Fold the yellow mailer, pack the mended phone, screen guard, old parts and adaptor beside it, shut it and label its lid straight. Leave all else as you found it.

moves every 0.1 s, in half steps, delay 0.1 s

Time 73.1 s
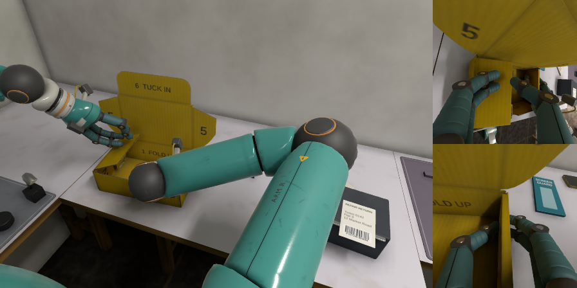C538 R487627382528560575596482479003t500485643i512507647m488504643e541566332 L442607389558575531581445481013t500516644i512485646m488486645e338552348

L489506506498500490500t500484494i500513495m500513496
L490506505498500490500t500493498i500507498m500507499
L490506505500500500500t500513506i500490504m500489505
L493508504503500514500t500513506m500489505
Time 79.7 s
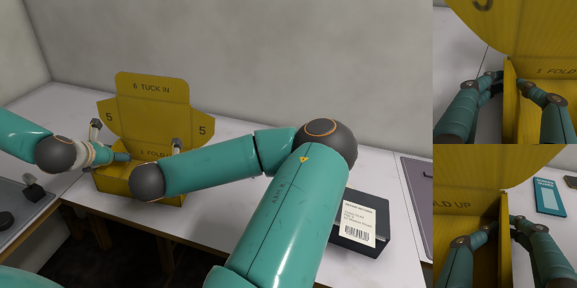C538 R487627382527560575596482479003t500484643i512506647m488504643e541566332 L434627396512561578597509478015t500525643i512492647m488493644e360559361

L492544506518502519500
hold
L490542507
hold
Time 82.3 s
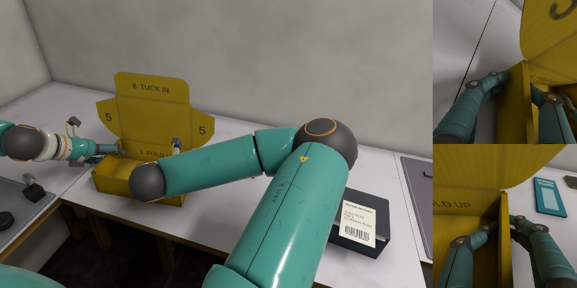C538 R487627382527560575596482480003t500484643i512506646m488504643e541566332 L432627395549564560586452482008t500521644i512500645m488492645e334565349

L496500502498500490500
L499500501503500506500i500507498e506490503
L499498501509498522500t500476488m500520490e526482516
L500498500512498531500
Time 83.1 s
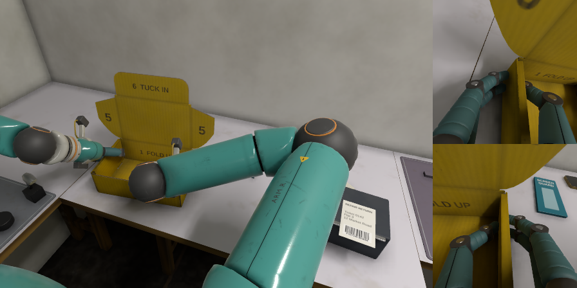C538 R487627382527560575596482480003t500484643i512506646m488504643e541566332 L432627395527567569596482479004t500519643i512499646m488497644e348561357

L501512501520500535500t500479490i500510495m500513493
L500518500522500532500i500512495
L500522500525500526500t500478490i500515494m500514493
L499526501523502516500i500516493
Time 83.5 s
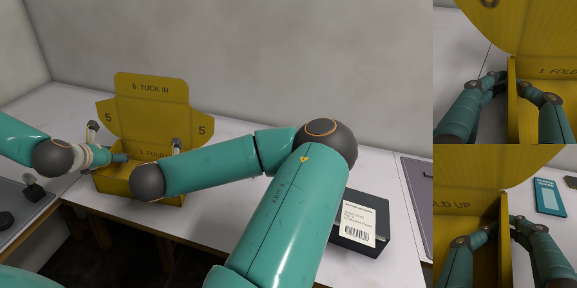C538 R487627382527560575596482480003t500484643i512506646m488504643e541566332 L432627395513559580597508479004t500518642i512497647m488498643e360562362

L497530503519502509500t500481492i500522487m500512494e529524513
L497532503517500505500
hold
hold
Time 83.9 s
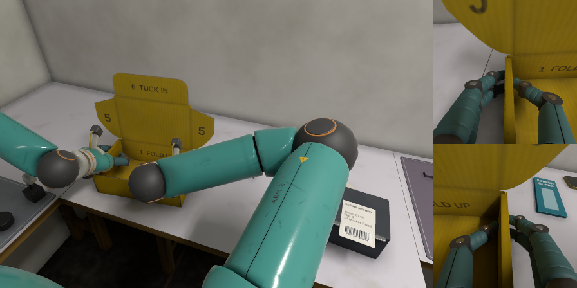C538 R487627382527560575596482480003t500484643i512506646m488504643e541566332 L432627395511556582597513478004t500518642i512497648m488498643e361561362

hold
R507516504508502497500t500511496i500489496m500494498 L497530503516500501500t500490496i500512494m500506497
R507512504t500501500i500499500m500499500 L499528501514498499500t500499500i500501500m500501500
R504508504507502501500t500499500i500501500m500501500 L499522501511498500500t500502500i500499500m500499500
R503502503509500505500t500498500i500503500m500503500 L501518501507498498500t500503500i500497500m500497500
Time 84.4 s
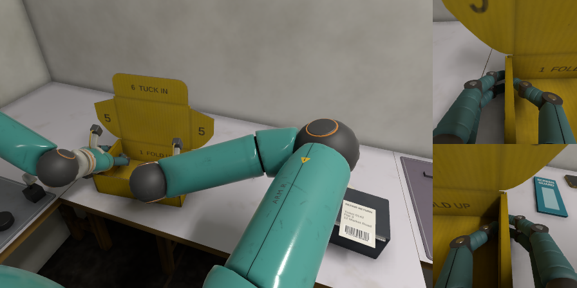C538 R487627382526560575596484479005t500483644i512506647m488504644e542566331 L432627395511556582597512478006t500519643i512496648m488498643e360561362

R500494503509500508500t500497500i500504500m500504500 L503510500504496496500t500503500i500496500m500496500
R500486503505500510500t500491501i500513500m500514501 L503500500500496494500t500509501i500488499m500486501
R499468501493500513500t500480501i500521499m500522501 L503480500490498496500t500515502i500477499m500478502
R497452500478500515500t500474501i500528499m500530502 L504456498479498497500t500512502i500480499m500480503
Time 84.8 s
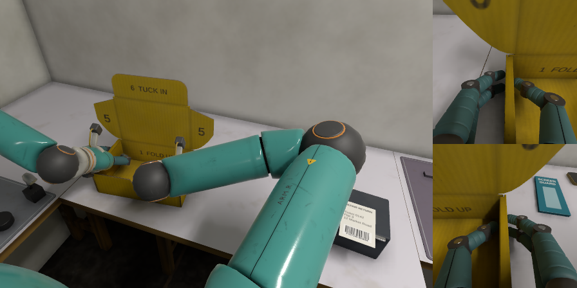C538 R487625382522562576597491479018t500477644i512514647m488512644e545564328 L432627395511561579598508480018t500525643i512489647m488490644e358559361

R501438499468502517500t500471501i500528500m500531502 L500440494467498497500t500506502
R507434496462502517500t500474500i500532500m500532501 L494436492460498499500t500499501m500494501e473444470
R528444485462500517500t500470500i500531500m500530500 L471444490462500500500t500496501i500498500e458454463
R553456475467498515500t500471497i500530500m500531500 L446456488467500500500t500495500m500498500
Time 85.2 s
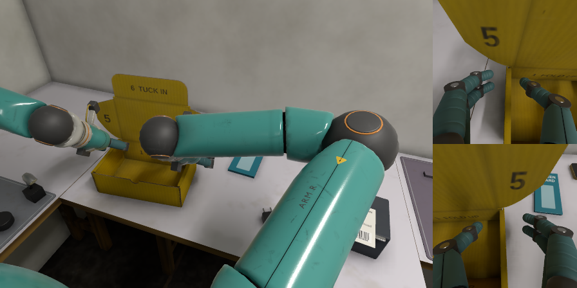C538 R488612381513580558598499479086t500445646i512548647m488548647e551555320 L431615394511578561598502480043t500533645i512472647m488474646e351548354

R572466466469498515500t500473493i500526496m500530495 L424466484472500498500
R583472460471500514500t500474486i500528489m500529489e558492423 L412470483474502498500
R583476460472500512500t500485490i500520489e551494425 L406474484477502498500
R578476466475498512500m500511492e539498435 L406474484476500499500
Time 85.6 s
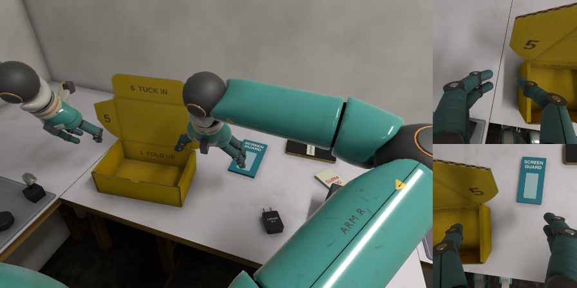C538 R504605373503592539598505480126t500412638i512581642m488583642e564553304 L414607390513589543598496479040t500529645i512472647m488472646e333548342

R559484475482498508500t500500499e525502455 L410476485476500499500
R538490483487500505500t500501500e513500474 L417478486479502499500
R518496492t500501501 L437484491484502499500
L462490494490500502500
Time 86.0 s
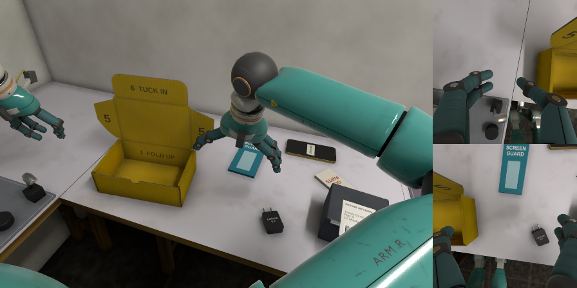C538 R514601367497596527597509479126t500409634i512590636m488590636e567553297 L395602386514595528598492480040t500529645i512472647m488472646e322550332

L481496496
L496500499499500501500
L500502500
hold
hold
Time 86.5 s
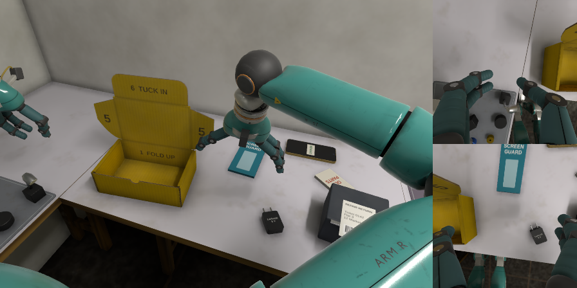C538 R515602367497596527597509479126t500409635i512590636m488590636e567553297 L392601386513596525598492480040t500529645i512472647m488472646e322550331

hold
L499500499
hold
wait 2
B504498499
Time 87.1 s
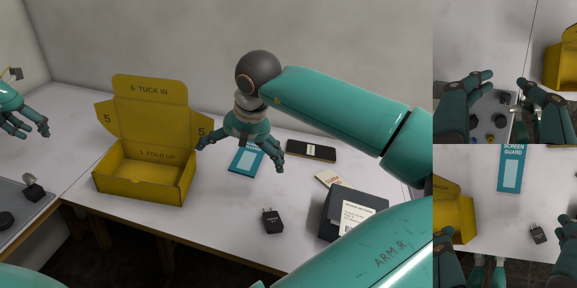C538 R515602367497596527597509479126t500409635i512590636m488590636e567553297 L392601386513596525598492480040t500529645i512472647m488472646e321551331

B514491497
B526484495
B532480494
R504504504 B529482494
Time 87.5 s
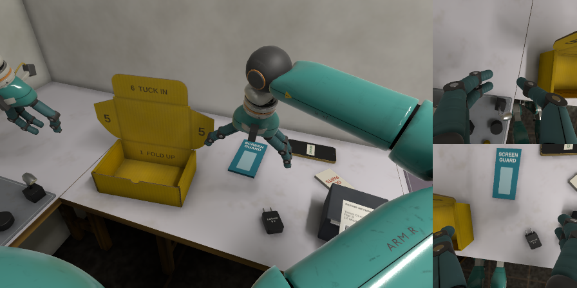C538 R522601373498596527597509478126t500409635i512590636m488590636e572553301 L399601392514596526597492479040t500529645i512472647m488472646e326551336

B517490496
hold
hold
hold
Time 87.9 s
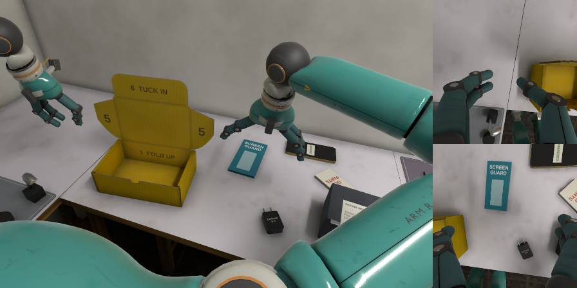C538 R527601377498596527597509477126t500409635i512590636m488590636e579553306 L405601398514596525597492478040t500529645i512472647m488472646e334550345

hold
hold
hold
R501500501
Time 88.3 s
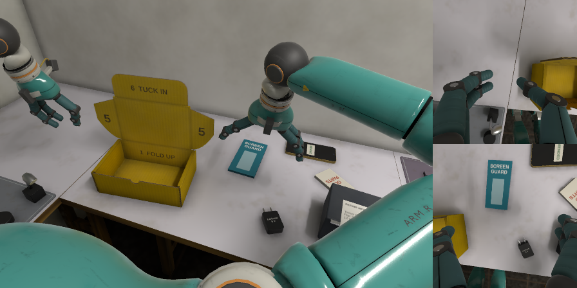C538 R528602377498596527597509477126t500409635i512590636m488590636e579553306 L405601398514596525597492478040t500529645i512472647m488472646e334551345

R515502511497500500500
R531506523494502500500
R557514542490504499500
R580518558486504498500
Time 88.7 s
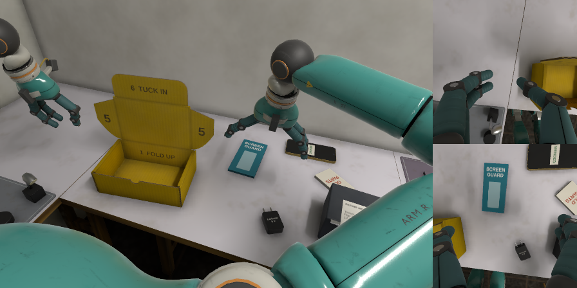C538 R532602381498597524597508476126t500409635i512590636m488590636e579554307 L405601398514596525597492478040t500529645i512472647m488472646e334551345

R593520570483504498500
R599522573483504498500
R596522570483504498500
R590522565486504498500
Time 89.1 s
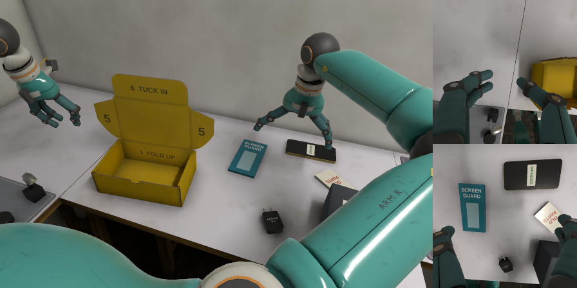C538 R553607395499599511596504473126t500409635i512590636m488590636e576557316 L405601398514596525597492478040t500529645i512472647m488472646e334551345

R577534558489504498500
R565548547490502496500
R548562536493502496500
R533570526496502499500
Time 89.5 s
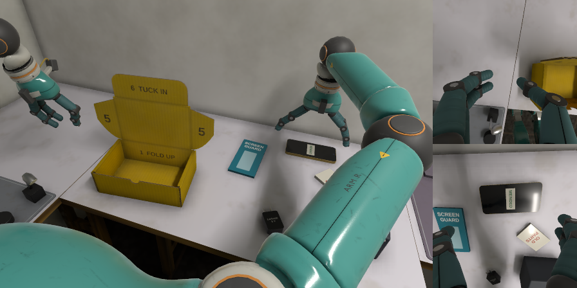C538 R570617407500600501595501470126t500409635i512590636m488590636e565565332 L405601398514596525597492478040t500529645i512472647m488472646e334551345

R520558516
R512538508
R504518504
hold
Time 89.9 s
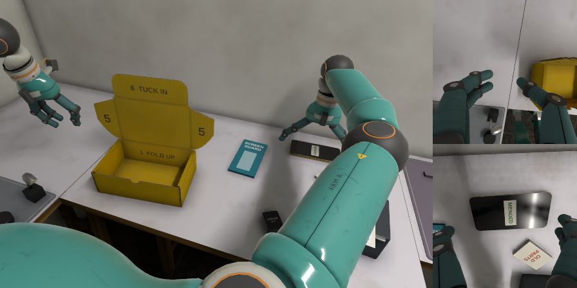C538 R573627409499600500595501470126t500409635i512590636m488590636e563570335 L405601398514596525597492478040t500529645i512472647m488472646e334551345

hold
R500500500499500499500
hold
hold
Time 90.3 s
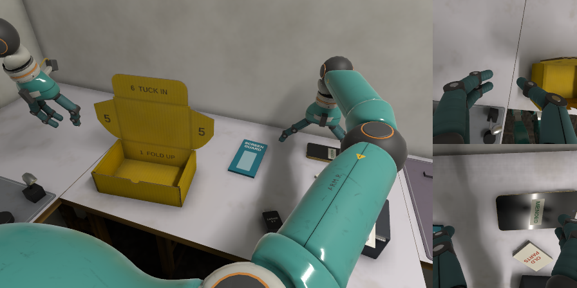C538 R573627409500600500595500470126t500409635i512590636m488590636e562570335 L405601398514596525597492478040t500529645i512472647m488472646e334551345

hold
R507500498
R517500497500498500500
R532500492
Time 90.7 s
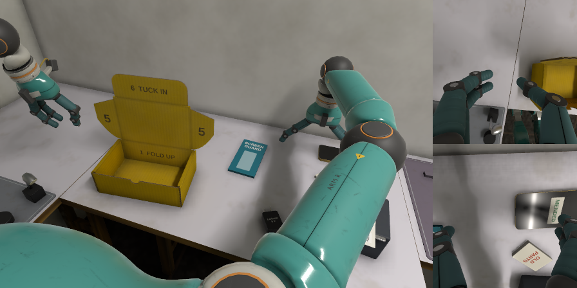C538 R575627409500600500596500470126t500409635i512590636m488590636e562570335 L405601398514596525597492478040t500529645i512472647m488472646e334551345

R543500489500496500500
R549500488
R546500488500496500500
R534500493
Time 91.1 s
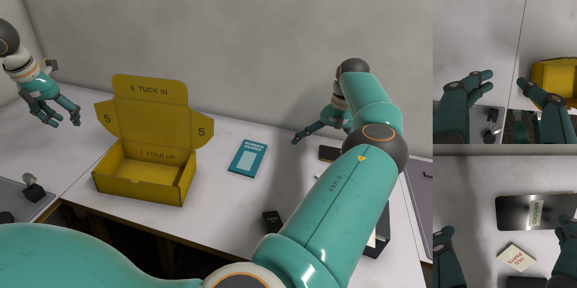C538 R584627406500600500596500473126t500409635i512590636m488590636e563571335 L405601398514596525597492478040t500529645i512472647m488472646e334551345

R521500495
R510500498
hold
R500500500
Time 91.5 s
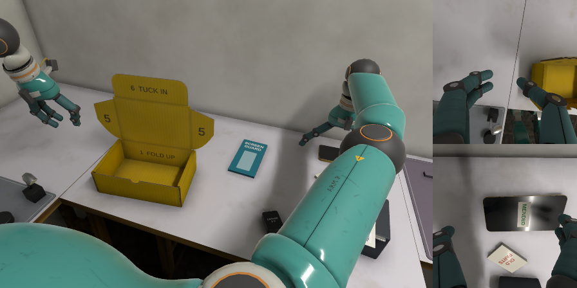C538 R587627406500600500596500473126t500409635i512590636m488590636e563571335 L405601398514596525597492478040t500529645i512472647m488472646e334551345

hold
R501500499
R507500498
R515500495
R528500490500504500500
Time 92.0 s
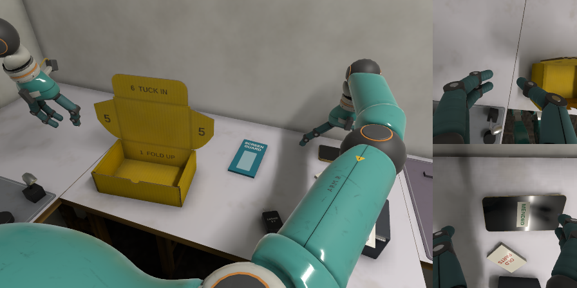C538 R588627405500600500596500473126t500409635i512590636m488590636e563571335 L405601398514596525597492478040t500529645i512472647m488472646e334551345

R539500487
R534502490500504500500
R521502495
R510500498
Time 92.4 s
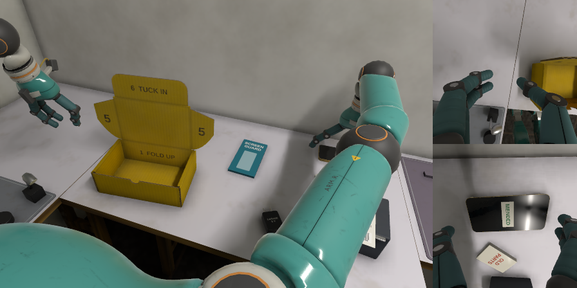C538 R595627403500600500596500471126t500409635i512590636m488590636e560572337 L405601398514596525597492478040t500529645i512472647m488472646e334551345

hold
hold
R500500500
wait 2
R500504500
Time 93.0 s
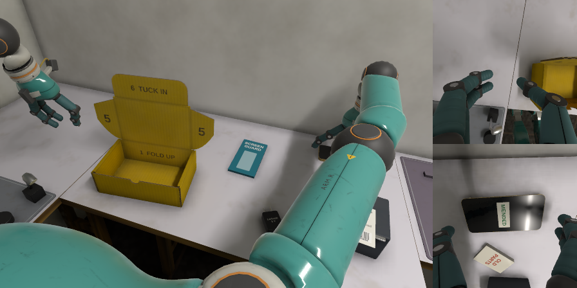C538 R596627403500600500596500471126t500409635i512590636m488590636e560572337 L405601398514596525597492478040t500529645i512472647m488472646e334551345

R500508500
R500514500500502500500
R499520499
R497524500
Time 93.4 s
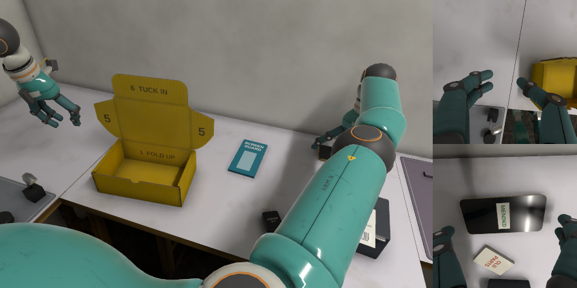C538 R596629403500600500595500470126t500409635i512590636m488590636e561574336 L405601398514596525597492478040t500529645i512472647m488472646e334551345

R500524500
R500520500500502500500
R500514500
hold
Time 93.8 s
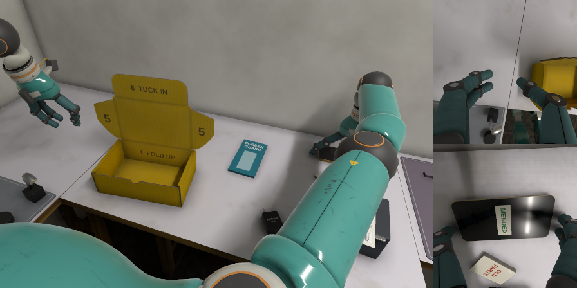C538 R596634403500600500595500469126t500408635i512591636m488590636e562575336 L405601398514596525597492478040t500529645i512472647m488472646e334551345

R500506500
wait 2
R500504500t500505504i500495504m500497503
R500502500t500512509i500487509m500489508
R500498500t500513509
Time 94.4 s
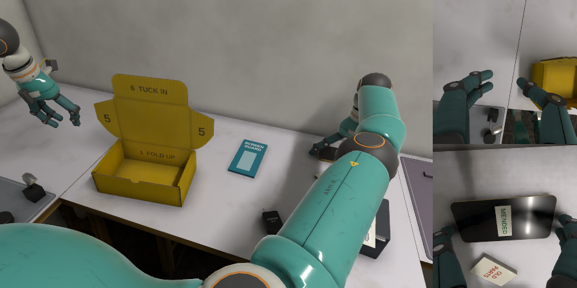C538 R596634403500600500595500469126t500409635i512591636m488590636e562575336 L405601398514596525597492478040t500529645i512472647m488472646e334551345

R500496500t500516509i500485509m500486509
R501498499t500516506i500484507m500486507
R503498500i500486505m500486505
Rt500505502i500494502m500495501
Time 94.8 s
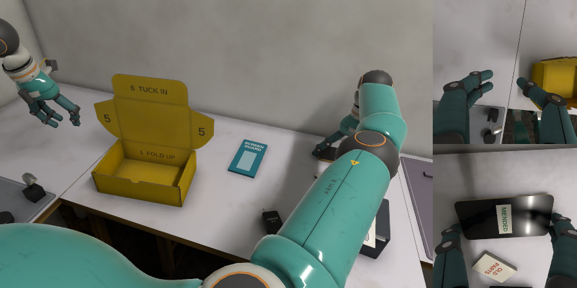C538 R596632403500600500595500469126t500420642i512580643m488581643e562575336 L405601398514596525597492478040t500529645i512472647m488472646e334551345

Rt500512505i500491504m500492503
Rt500518507i500487505m500488505
hold
R500500500i500486505m500487505
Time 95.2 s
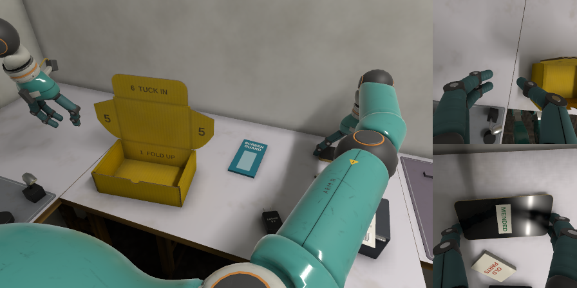C538 R596632403500600500595500469126t500420643i512579643m488580643e562575336 L405601398514596525597492478040t500529645i512472647m488472646e334551345

R500492500
R500478500
R497456500
R491436497
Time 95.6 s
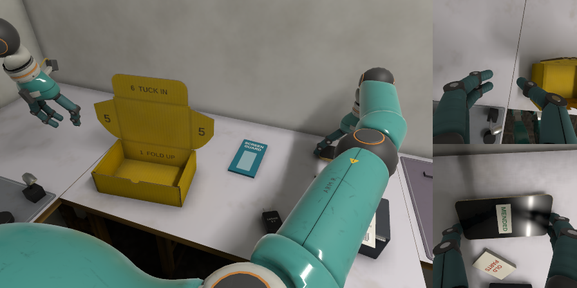C538 R596629403500600500595500469126t500421643i512579644m488580643e561572337 L405601398514596525597492478040t500529645i512472647m488472646e334551345

R476418494
R461414489
R448438479e538452451
R440466471501498501500
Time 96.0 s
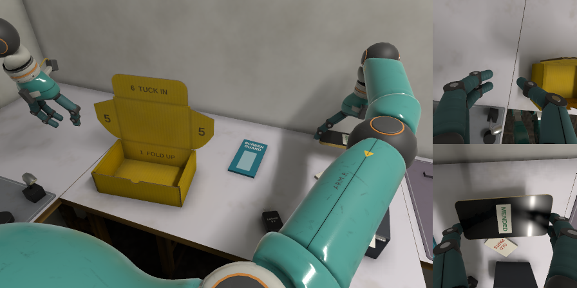C538 R591614402500600500595500469126t500421643i512579644m488580643e564565332 L405601398514596525597492478040t500529645i512472647m488472646e334551345

R435482464
R421490456500498500500
R406496448499498501500
R397498443499496501500
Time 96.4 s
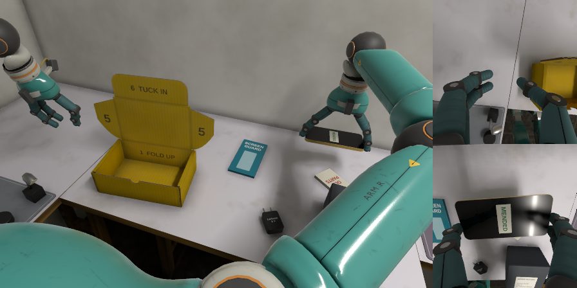C538 R574608392501600500595499470126t500421643i512579644m488580643e575558317 L405601398514596525597492478040t500529645i512472647m488472646e334550345

R395498440
R393498439500496503500
R392498440e506486479
R392498440499498501500
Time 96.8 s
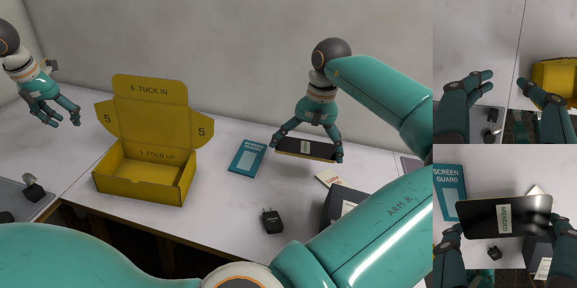C538 R551608380501600501596500472126t500421643i512579644m488580643e578556310 L405601398514596525597492478040t500529645i512472647m488472646e334551345

R392498440499496501500
R390498442
R390498445499496501500
R391500459e473482538
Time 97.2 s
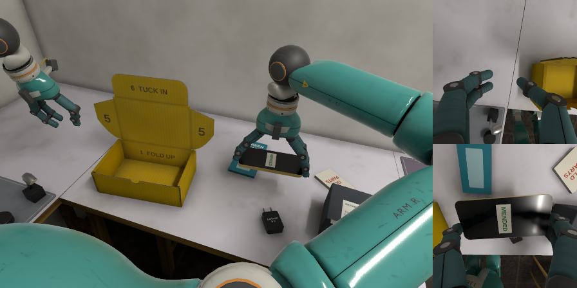C538 R530608368501600501597499474126t500421643i512579644m488580643e577554310 L405601398514596525597492478040t500529645i512472647m488472646e334551345

R389502476499498501500
R385502497499496501500
R385504516
R383504525499498501500e418490579
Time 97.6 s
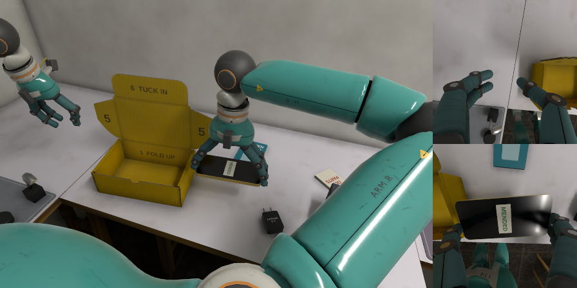C538 R503608363501600500597499477126t500421643i512579644m488580643e564551327 L405601398514596525597492478040t500529645i512472647m488472646e334550345

R382504530500498503500e411490573
R384504531501496501500e402494567
R384504531e400500560
R394504529501498501500e404498547
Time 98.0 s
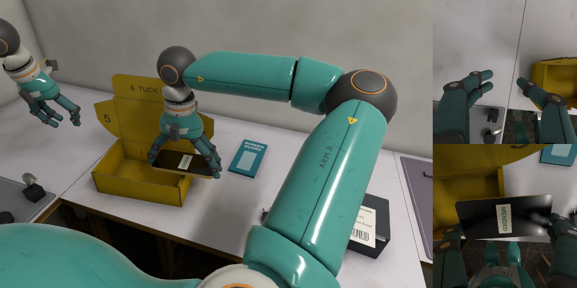C538 R480609369501600500598499478126t500421643i512579644m488580643e549549339 L405601398514596525597492478040t500529645i512472647m488472646e334551345

R409502525500498503500
R436502516
R461502510500498500500
R482500505
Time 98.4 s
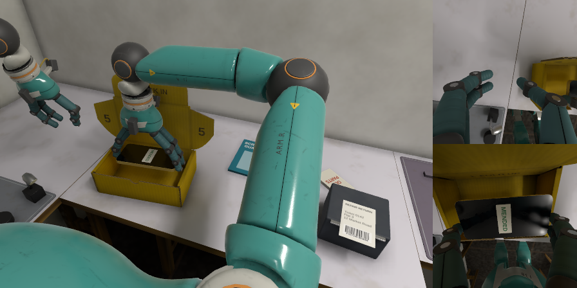C538 R459610375500600499598500480126t500421643i512579644m488580643e528550348 L405601398514596525597492478040t500529645i512472647m488472646e334550345

R496500502501500501500
hold
hold
R500498500
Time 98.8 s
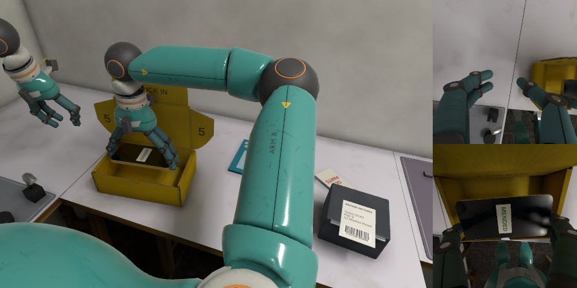C538 R458610375500600500598500480126t500421643i512579644m488580643e528550349 L405601398514596525597492478040t500529645i512472647m488472646e334550345

hold
R500504500
R503516500
R503530500
R501544501
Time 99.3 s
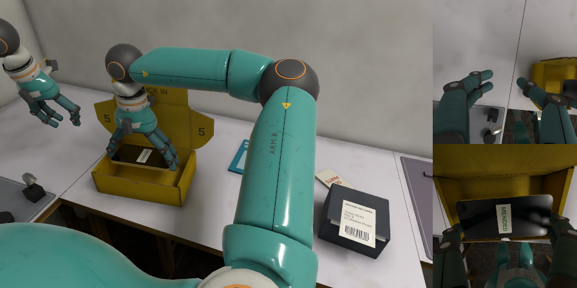C538 R458612375500600500598500480126t500421643i512579644m488580643e529552349 L405601398514596525597492478040t500529645i512472647m488472646e334550345

R500554500
R500560500
R500556500
R500544500
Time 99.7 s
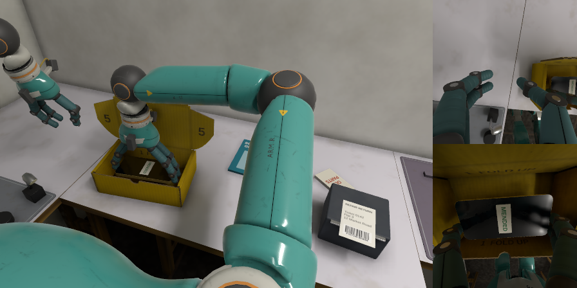C538 R458624375500600500598500480126t500421643i512579644m488580643e529558351 L405601398514596525597492478040t500529645i512472647m488472646e334550345

R500532500
R500522500
R500512500
R500504500
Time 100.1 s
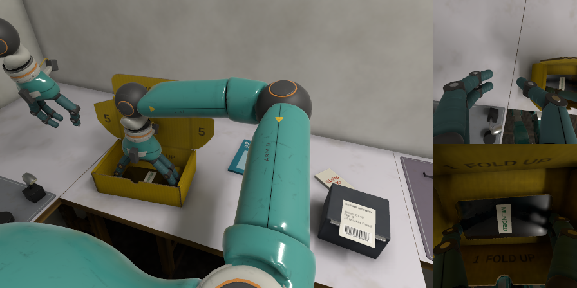C538 R458631375500600500598500480126t500421643i512579644m488580643e529561352 L405601398514596525597492478040t500529645i512472647m488472646e334550345

hold
hold
Rt500509504i500493503m500493503
R500498500t500501500i500499500m500499500
R500492500t500499499i500501499m500501499
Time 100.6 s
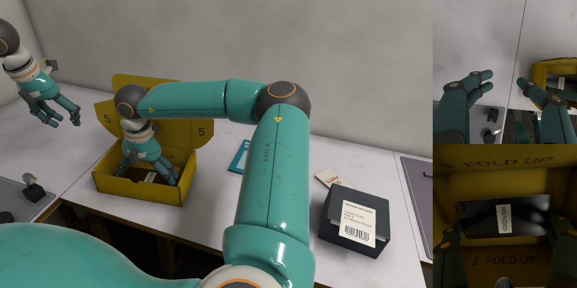C538 R458631375500600500598500480126t500420643i512579643m488580643e528561352 L405601398514596525597492478040t500529645i512472647m488472646e334550345

R500480500t500498498i500503498m500503498
R500454500t500497498i500504498m500504498
R500434500t500492495i500507495m500507495e500458489
R500424500i500506496m500505497
